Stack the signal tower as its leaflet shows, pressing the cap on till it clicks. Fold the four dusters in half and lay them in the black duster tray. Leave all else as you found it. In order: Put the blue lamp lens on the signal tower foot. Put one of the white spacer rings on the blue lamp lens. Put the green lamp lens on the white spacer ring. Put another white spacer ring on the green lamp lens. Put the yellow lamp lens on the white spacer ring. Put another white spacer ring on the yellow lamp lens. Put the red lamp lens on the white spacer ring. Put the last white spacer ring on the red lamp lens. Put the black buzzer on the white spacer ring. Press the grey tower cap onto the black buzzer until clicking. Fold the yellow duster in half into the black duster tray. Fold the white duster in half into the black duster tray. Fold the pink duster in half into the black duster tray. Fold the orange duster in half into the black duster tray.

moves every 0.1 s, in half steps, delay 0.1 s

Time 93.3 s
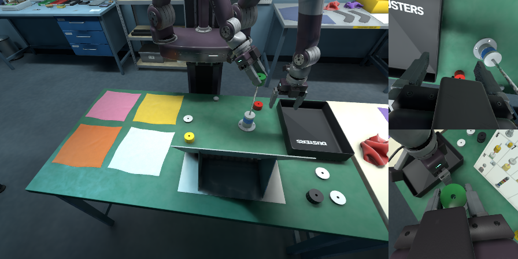C550 R563607402556570457438501421048e495513456 L592638395500600500401500514094e577519425

R500504503
R498506501
R497508503
R497510503
R497510503
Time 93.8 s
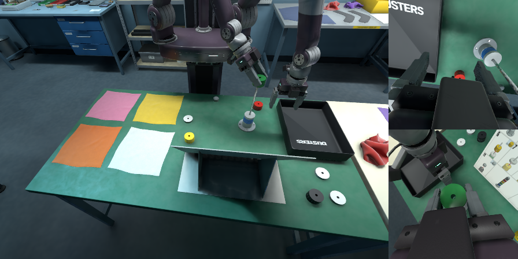C550 R563609402556570456438500421048e496514455 L592638395500600500401500514094e577519425

R498508501
R498508501
R500510503
R498514504
R497516503
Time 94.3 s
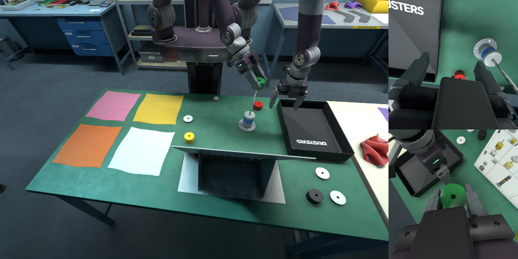C550 R563613402556570456438500421048e498517454 L592638395500600500401500514094e577519425

R497518503
R498520501
R500520503
R497520503
R497514503
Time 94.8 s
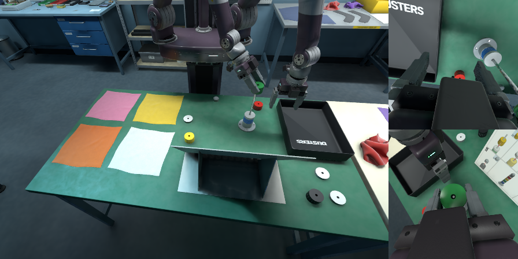C550 R564618402556570456438500421048e500520452 L592638395500600500401500514094e577519425

R498508501
R498502504
hold
hold
R497512503
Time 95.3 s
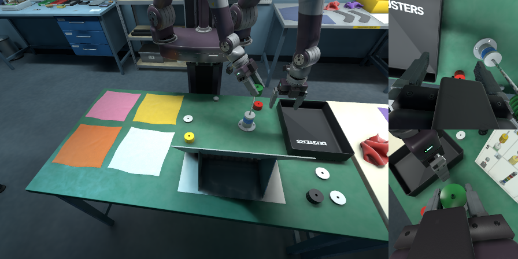C550 R563620402556570456438500421048e501522452 L592638395500600500401500514094e577519425

R498528501
R498542501
R497550503e525536480 Le500502500
R498556504
R500558503
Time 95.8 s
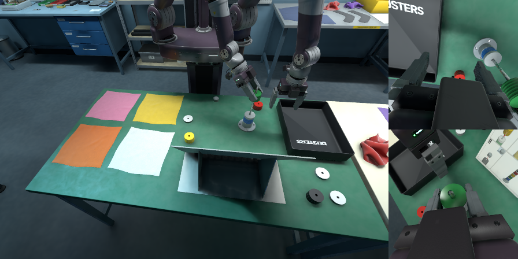C550 R563629402556570456438500421048e505528449 L592638395500600500401500514094e577519425

R497558503
R497554503
R498556501
R498554501
R497542503
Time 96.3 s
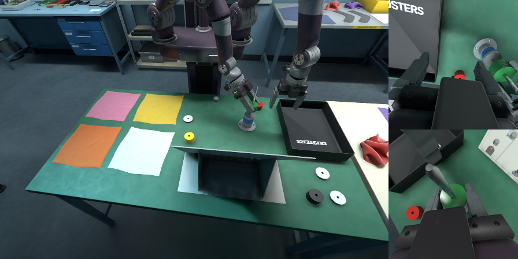C550 R563646402556570456438500421048e510541445 L592638395500600500401500514094e577519425

R498528504
R498514504
hold
hold
R498498501500500500540
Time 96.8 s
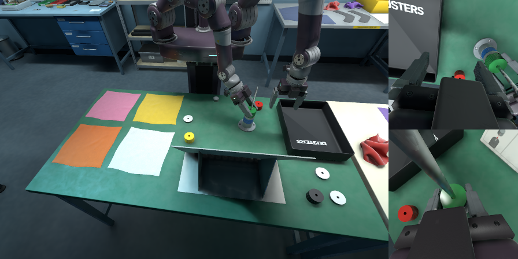C550 R563653402556570456438500421048e512547443 L592638395500600500401500514094e577519425

R498498501500500500540
R498498501500500500538
hold
hold
hold
R497498505
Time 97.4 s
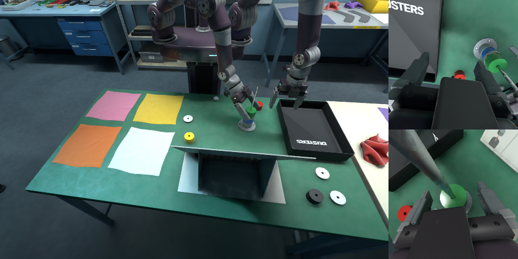C550 R563653402556570456438500421094e511547443 L592638395500600500401500514094e577519425

R483498517
R465498530
R449498542
R436500548
R426500546
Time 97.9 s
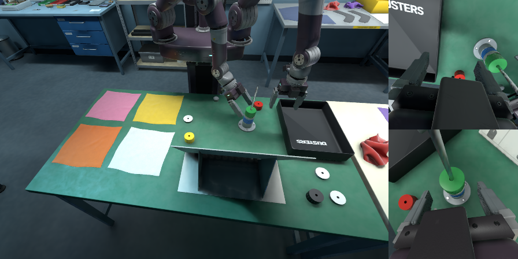C550 R555653409556570456438500421094e510545445 L592638395500600500401500514094e577519425

R422502539
R421506534
R420508530
R419510526
R416512523
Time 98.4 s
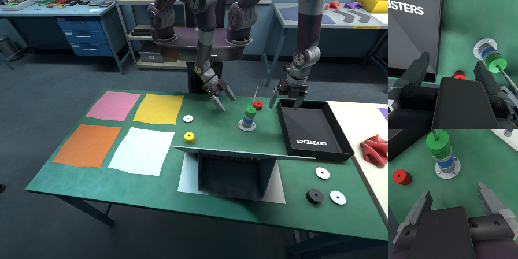C550 R534654419556570456438500421094e504544443 L592638395500600500401500514094e577519425

R415514518
R414516514
R411518511
R409520505
R408522501
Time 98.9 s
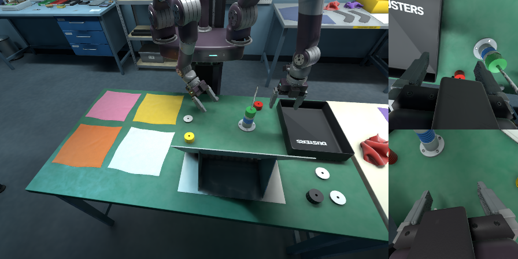C550 R511658423556570457439500421094e490550433 L592638395500600500401500514094e577519425

R405522495
R403524489
R405524485
R421520489500502503500
R444514491
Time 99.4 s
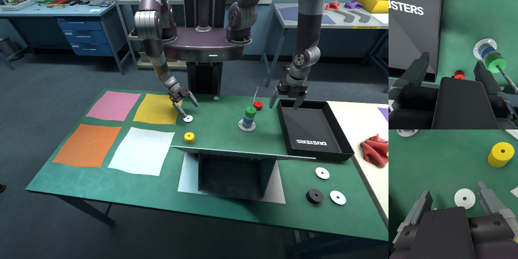C550 R487664420557570456439501421094e455558423 L592638395500600500401500514094e577519425

R472508495
R490502498
hold
hold
R506508498
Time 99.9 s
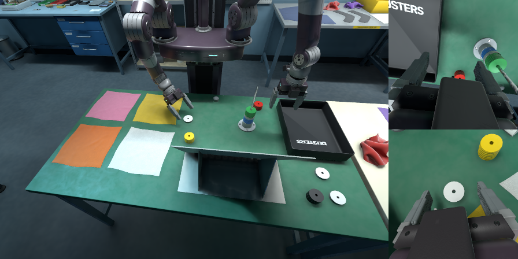C550 R481666419556571456438500421094e445560424 L592638395500600500401500514094e577519425

R512518495
R516526491
R518530490
R516526491
R510516494
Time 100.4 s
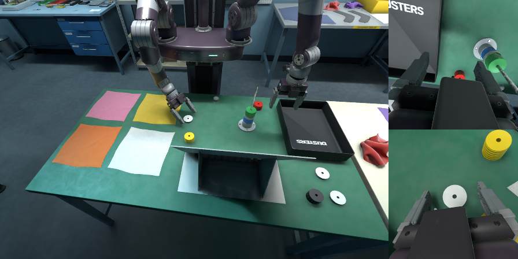C550 R486673416556571456438500422094e451566422 L592638395500600500401500514094e577519425

R504508499
hold
R498498501
R498498501500500500460
R498498501500500500460
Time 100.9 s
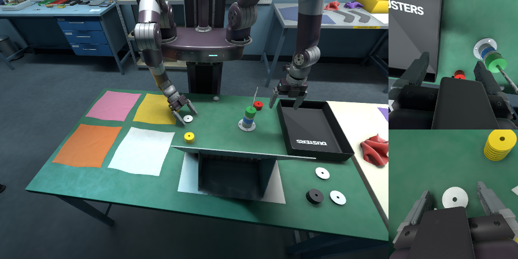C550 R486674416556571456438500422094e453567422 L592638395500600500401500514094e577519425

R498498501500500500460
R498498501500500500460
R500500503500500500460
R500500503499500498490
R500498503499500498490
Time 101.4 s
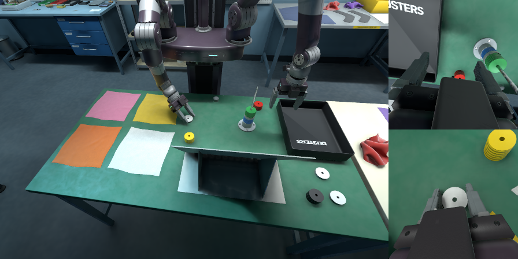C550 R486674416556570456438500422050e452567422 L592638395500600500401500514094e577519425

R500500503500500500490
R498500501
hold
hold
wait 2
R498478501
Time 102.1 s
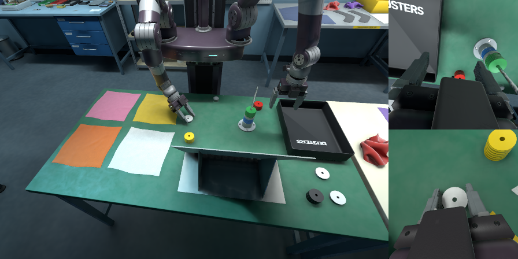C550 R486674416556571456438500421050e452567422 L592638395500600500401500514094e577519425

R498454501
R498432501
R501418502
R510410499
R520406499
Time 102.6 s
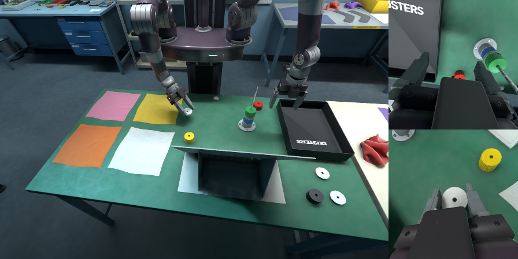C550 R486658416555571456438500422050e453553423 L592638395500600501401500514094e577519425

R530404498
R540404494
R549406492
R554408492500498497500
R560414493
